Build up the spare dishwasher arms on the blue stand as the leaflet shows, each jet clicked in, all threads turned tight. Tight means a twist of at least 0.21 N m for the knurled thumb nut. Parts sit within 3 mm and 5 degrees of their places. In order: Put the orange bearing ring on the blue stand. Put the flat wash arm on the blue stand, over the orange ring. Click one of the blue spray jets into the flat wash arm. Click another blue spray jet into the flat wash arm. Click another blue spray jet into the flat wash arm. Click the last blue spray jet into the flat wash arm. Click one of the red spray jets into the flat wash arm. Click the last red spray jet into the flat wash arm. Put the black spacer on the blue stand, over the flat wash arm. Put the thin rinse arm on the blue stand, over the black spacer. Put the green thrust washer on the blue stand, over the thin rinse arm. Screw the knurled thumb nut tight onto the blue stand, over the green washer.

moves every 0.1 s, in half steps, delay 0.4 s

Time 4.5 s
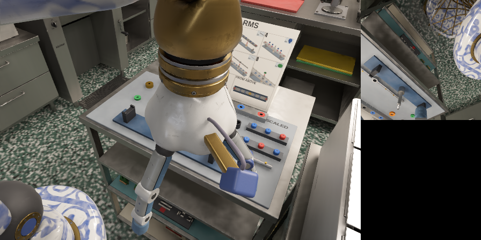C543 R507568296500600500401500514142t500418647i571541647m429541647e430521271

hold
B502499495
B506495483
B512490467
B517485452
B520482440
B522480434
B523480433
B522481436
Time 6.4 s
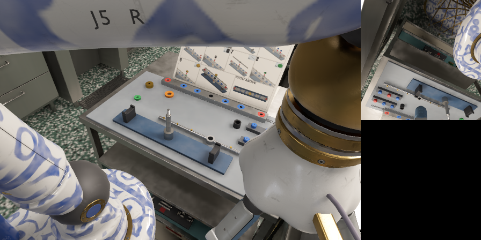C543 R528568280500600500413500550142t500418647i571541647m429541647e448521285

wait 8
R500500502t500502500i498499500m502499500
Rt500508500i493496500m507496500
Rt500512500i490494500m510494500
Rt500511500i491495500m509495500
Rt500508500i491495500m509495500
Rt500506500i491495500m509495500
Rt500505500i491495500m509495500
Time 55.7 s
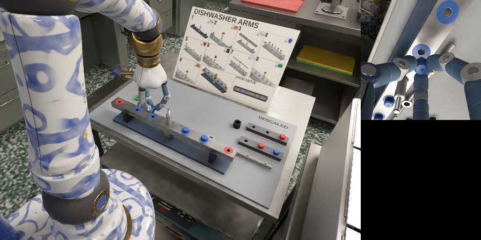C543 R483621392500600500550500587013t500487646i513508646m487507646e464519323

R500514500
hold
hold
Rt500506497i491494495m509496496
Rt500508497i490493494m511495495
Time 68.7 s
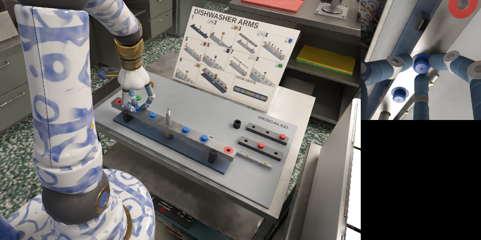C543 R469628400500600500550500587024t500479645i518510645m483510646e464521332

hold
R512466495
R529436491
R559436485
R585454481
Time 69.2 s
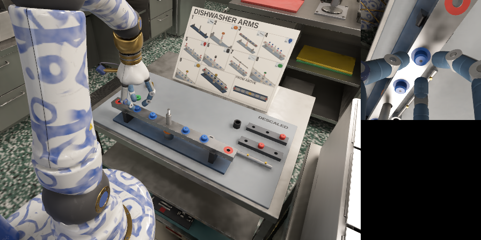C543 R469624400500600500550500587030t500477646i520511646m481512646e463520330

R600474477
R606492473
R606506475
R604514475
R604520475
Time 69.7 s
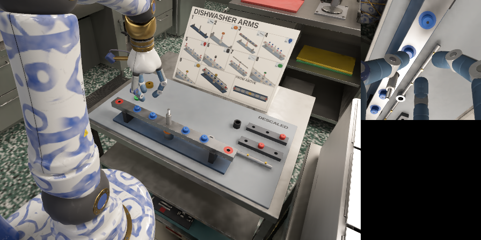C543 R481612397500600500550500587030t500477647i520511646m481512646e464519323

R604524475
R602528475
R602530475
R600532475
R600536475
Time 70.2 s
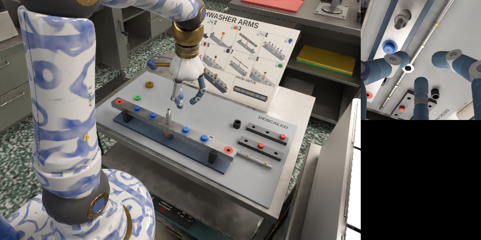C543 R510614390499600500550500587030t500477647i520511646m481512646e470520326

R598538477
R598540477
R596542477
R594546478
R583548481
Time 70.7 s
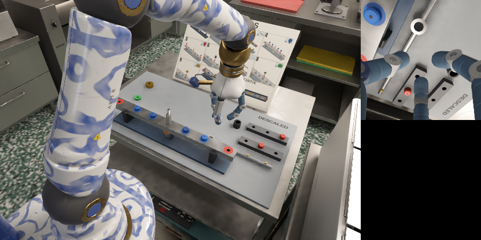C543 R538622383499600500550500587030t500477647i520511646m481512646e483525333

R567546484
R538542493
R512538499
R500522502
R498506500
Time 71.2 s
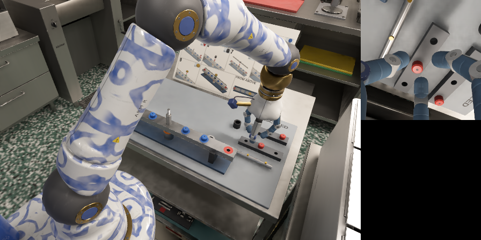C543 R564634377499600500550500587030t500477647i520511646m480512646e501536339

hold
hold
Rt500503500i499499500m502499500
Rt500505500i497498500m503498500
Rt500505500m504497500
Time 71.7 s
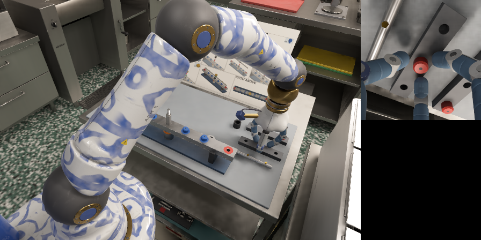C543 R569642376500600500550500587030t500477647i520511646m480512646e506540341

Rt500505500i496498500m504497500
Rt500505500i496498500m504498500
Rt500505500m504498500
Rt500505500i496498500m504498500
Rt500499500i496498500m504497500
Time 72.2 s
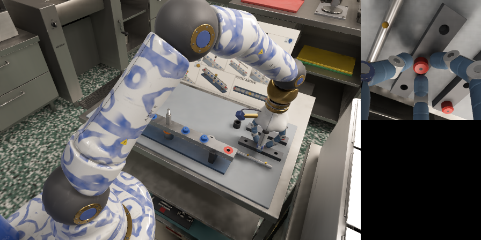C543 R568642376500600500550500587022t500481647i517510646m483510646e505540341

Rt500502499i498499499m502498499
Rt500506497i494497496m506496496
Rt500510495i491495494m510495494
Rt500510495i490494494
R500498500
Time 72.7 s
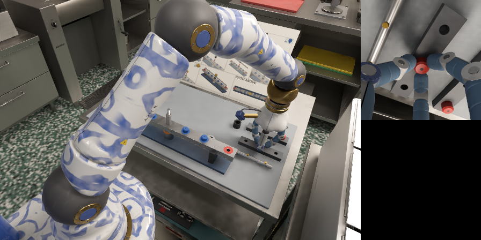C543 R568642376500600500550500587015t500484647i514508647m487507647e505540341

R500488500t500508496m510494494
R498474500
R485458493
R471446485
R449440472
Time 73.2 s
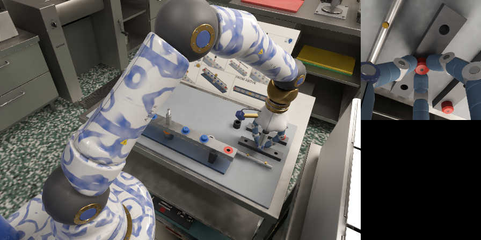C543 R568642376500600500550500587013t500486646i514508646m488507646e505540341

R433440464
R424444460
R420452459
R422462459
R428474462
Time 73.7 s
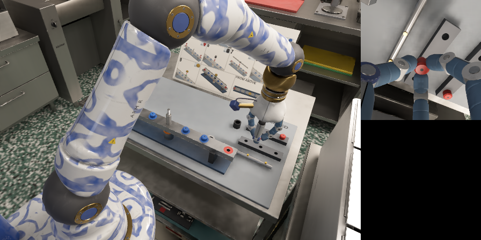C543 R560629372501600501550499587013t500486646i514508646m488507646e497532336

R452496476
R477514490
R494516497
R498508498
R498502498
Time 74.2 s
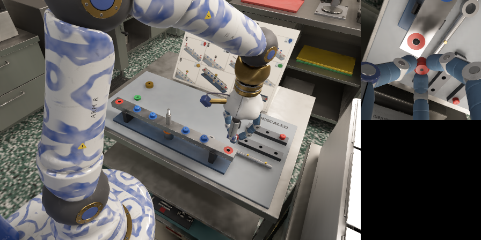C543 R540619361501600501550499587013t500486646i514508646m488507646e478521322

hold
hold
R502518500
R504534500
R504534500
R500524498
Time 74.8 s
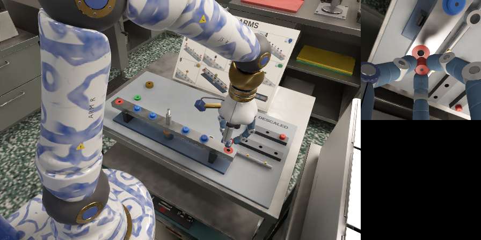C543 R539621360500600500550500587013t500486646i514508646m488507646e477520321

R500514498
hold
hold
Rt500512494i486492492m514492492
R500502502t500523486i473484480m527484479
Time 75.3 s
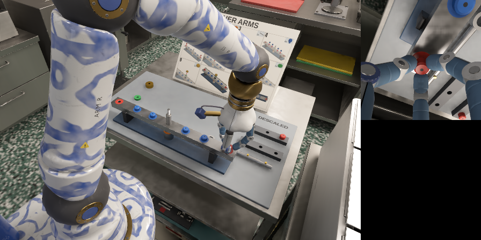C543 R539628360500600500550500587013t500486646i514508646m488507646e480522324

R500506502t500534474i461478462m538478461
R500514500t500535473i460477459m540477458
R500522500t500535473
R500530500t500534474
R500532502
R498526502
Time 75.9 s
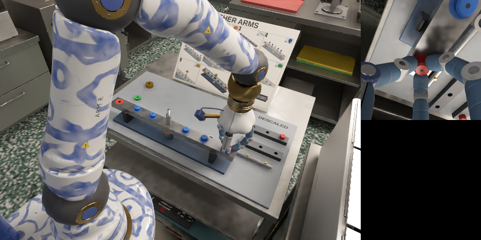C543 R539629360500600500550500587010t500488645i513507645m489506645e480522324

R498514502
R498500502
R498494502
R500494502
hold
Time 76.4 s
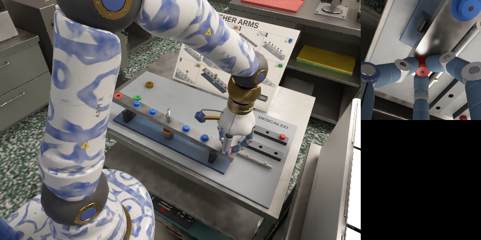C543 R539630360500600500550499587010t500489644i513507644m489507645e481522324

R500496500
hold
hold
hold
Rt500519489i476487484m524486483
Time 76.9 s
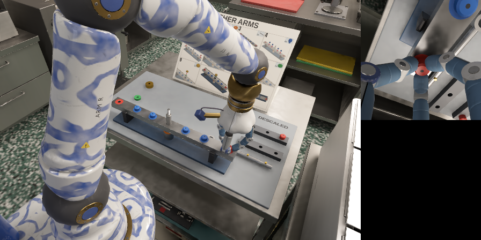C543 R539629360500600500550500587010t500488645i513507644m489507645e480522324

R500502502500498500500t500501500i499500500m501500500
Rt500499500i501500500m499500500
R500502500500502500500t500499499i501500499m499501499
Rt500500499i500500499m500500499
R500500500
R500492502
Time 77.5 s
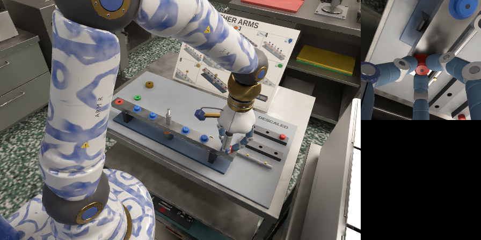C543 R539628360500600500549500587013t500486646i514508645m488507646e480522324

R500486502i499500500
R498484502t500501499
R500484500i498499499m501500500
R500490500i498499499
Rt500501499
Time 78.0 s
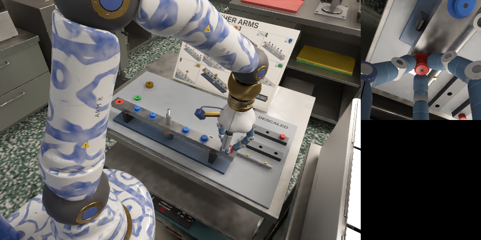C543 R539628360500600500550500586016t500485645i515508645m487508645e480522324

Ri498499499m502499499
hold
Rt500502500
R500502500
R500510500i497499499
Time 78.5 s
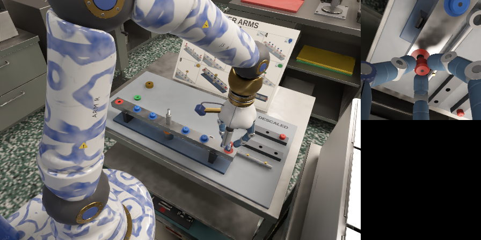C543 R539625361500600500550500586016t500485644i515508645m486508645e479521323

R500516500m502499499
R500516500
R500512500
R500506500i498498499m503499499
hold
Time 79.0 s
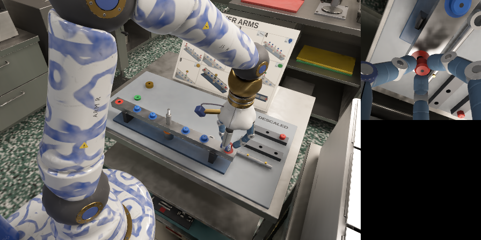C543 R539626361500600500550500586015t500486645i515508645m487508645e479521323

hold
Rm503498499
Rt500497500i501501500m499500500
R500500500500498500500t500491500i505504501m494503500
Rt500489501i507506502m492504501
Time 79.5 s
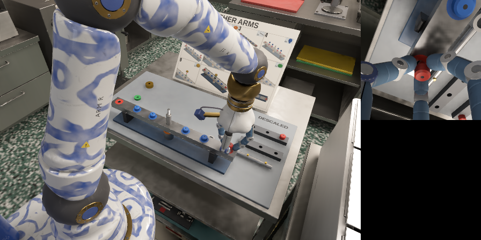C543 R539629361500600500550500586015t500486645i515507645m487508645e480522324

Rm493504501
R500500500500502500500t500497501i503502501
hold
hold
hold
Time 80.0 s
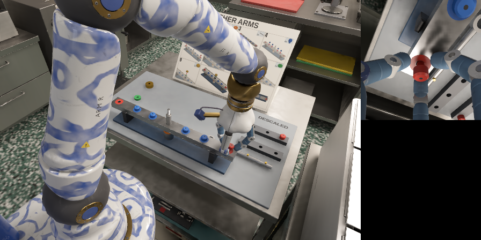C543 R539629361500600500550500587029t500477646i520511646m481511646e480522324

Ri501501500
Ri502501501
R500498500
R500492500
R500486500
R500482500i499500500
R500486500
R500492500
hold
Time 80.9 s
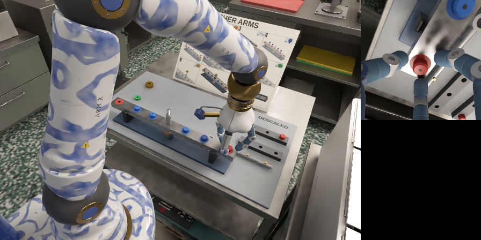C543 R539628361500600500550500586034t500475646i522513647m479512646e480522324

hold
Ri499499499
Rt500504500i495497499m504498500
Ri495497500
Rt500504500
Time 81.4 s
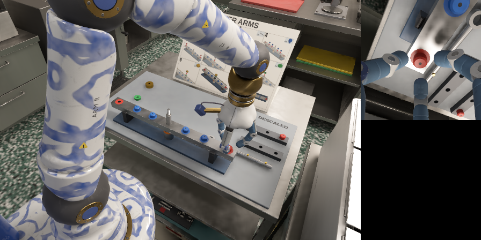C543 R539625361500600500550500586033t500475646i522513647m479512646e479521323

Rt500504500i496497500m504498500
Rt500504500i496497500m504498500
Rt500504500i496497500m504498500
Rt500504500i496497500m504498500
Rt500504500i495497500m504498500
Rt500504500i495497500m504498500
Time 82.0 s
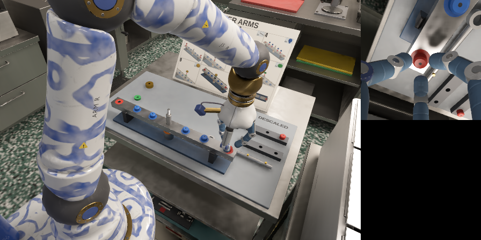C543 R539625361500600500550500586022t500481646i516509647m483510646e479521323

Rt500504500i495498500m504497500
Rt500504500i495497499m504497500
Rt500504500i495497499m504497500
Rt500504500i496498500m504498500
Rt500504500m505498500
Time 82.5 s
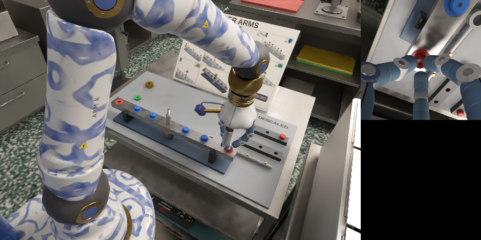C543 R539625361500600500550500586008t500487646i509505647m489507646e479521323

R500504500t500505500m505498500
R500510500t500502499i496498498m504498498
R500520498t500504498i493496497m507496496
R500528498i493496497
R500532498
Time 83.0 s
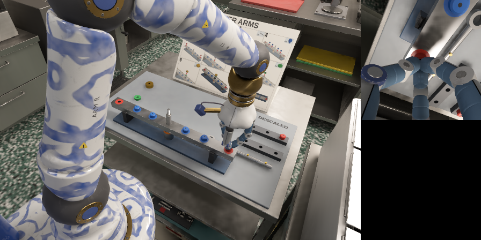C543 R539625361500600500550500586000t500491647i506503648m492504648e479521323

R500532498t500506497i492496496m510496495
Rt500507496i492496496m511496494
hold
hold
hold
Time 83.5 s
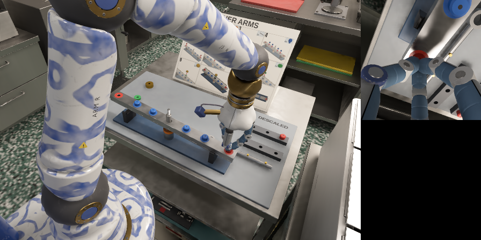C543 R539626361501600501550499586000t500491647i504502646m491503648e479521323

R498530498
hold
R498532498
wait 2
R498514498t500506498i494497498m509497496
R498500498t500499499i502502500m502501498
R498498498t500491500i510506501m494505499
R500504498t500489500i512508501m491506500
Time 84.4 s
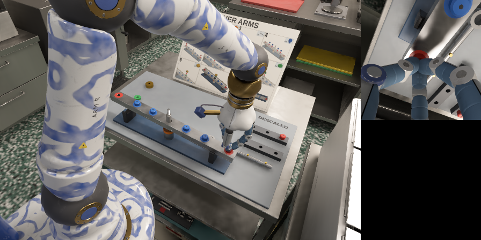C543 R539626361501600501550499586000t500491647i504502645m491503647e479521323

Ri512507501
R500506502i509505501
R500508500i503502500m498502500
R500510500
R500510500
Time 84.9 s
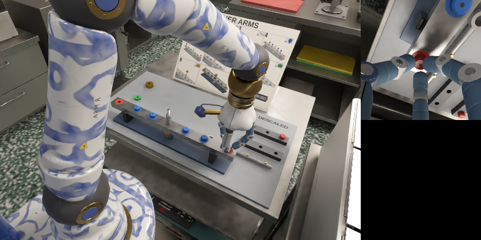C543 R539626360500600500550500586016t500482647i512507646m486508646e479521323

R500508500
hold
R500502500
hold
hold
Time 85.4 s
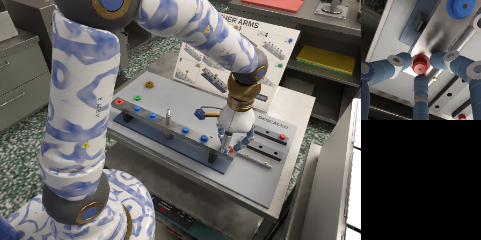C543 R539629360500600500550500586024t500480647i518510646m483510647e480522324

Rt500505500i497498500m504498500
hold
Rt500506500i497498500m504498500
Rt500501499i497498500m504497500
Rt500500499i497498500m504497500
Ri496498500m499500500
Rt500504499i497499499m503498499
Rt500511496i490495495m511494494
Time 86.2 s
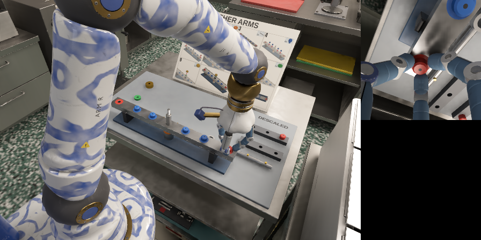C543 R539629360500600500550500586017t500483648i515509646m486508646e480522324

Rt500516493i484491490m519490489
Rt500518491i482489488m521488487
Rt500517491
R500498500t500515492m519488487
R500496500
hold
R500496500
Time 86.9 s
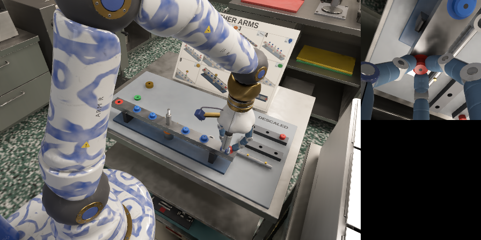C543 R539629360500600500550500586012t500486646i512507646m489507646e480522324

hold
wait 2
R500502500t500508496i491494494m510494494
R500506500t500499500i499500500m501500500
Ri501500500m499500500
R500500502t500498500i501501500m499501500
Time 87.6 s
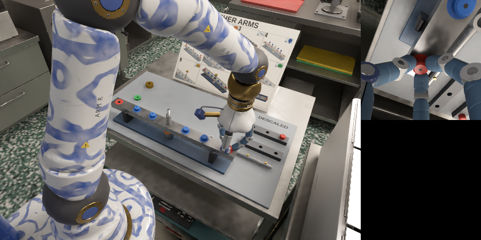C543 R539628360500600500550500586012t500486646i512507646m489507646e480522324

R504482504t500498500i502501500m498501500
R515464507t500498500i502501500m498501500
R544470522t500494500i505503500m494503500
R576492540t500495500i505503500
R593510548
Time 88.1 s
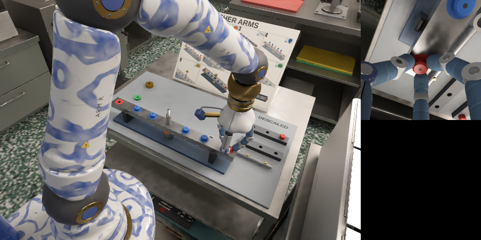C543 R539628361500600500550500586016t500483647i514508646m487508647e480522324

R595518550
R597522550
R597528550m499500500
R595532550
R593536548
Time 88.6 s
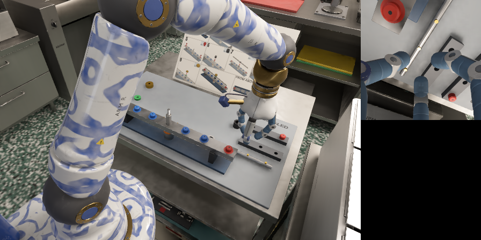C543 R556625369499600500550500586028t500477647i519511646m481511647e490527331

R584542543
R567546534
R538544521
R513540507
R502522500500500498500
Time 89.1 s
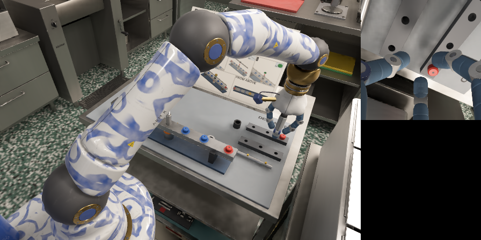C543 R581633382499600500550501586029t500477646i519512646m480511647e511546343

R500508500
hold
hold
Rt500503500i499499500m502499500
Rt500505500i497498500m504498500
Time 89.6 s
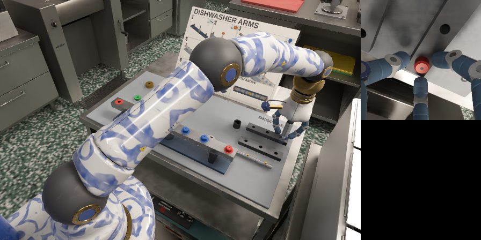C543 R588642386500600500550500586029t500477646i519512646m480511647e519559348

Rm504498500
Rt500505500i497498500m504498500
Rt500505500i496498500m504498500
Rt500505500i496498500m504498500
Rt500505500i496498500m505497500
Rt500499500i501500500m505497500
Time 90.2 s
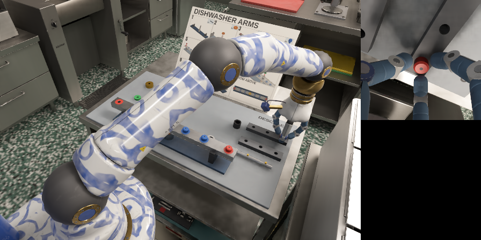C543 R588642386500600500550500586023t500481647i517510646m483510647e519558348

Rt500502499i499499499m501499499
Rt500505497i494496497m505497497
Rt500509496i490494495m508495495
Rt500509496i490494495m509495495
R500496500
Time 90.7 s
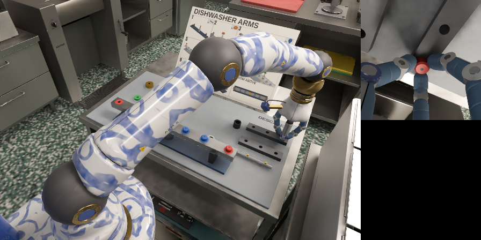C543 R588642386500600500550500586015t500485647i515509647m487507647e519558348

R500486500i490494495m509495495
R496472500
R474460504m509494495
R449452509t500509496
R423454513i489493495
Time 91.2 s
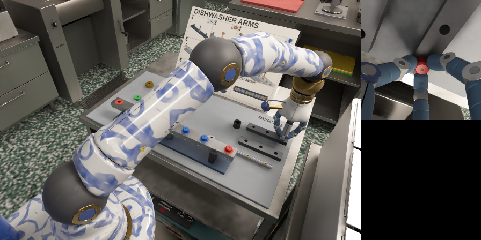C543 R588642386500600500550500586013t500486646i514508646m488507646e519558348

R407460514i489493494m510494494
R399466515
R395470517
R395474517500500502500
R395476517
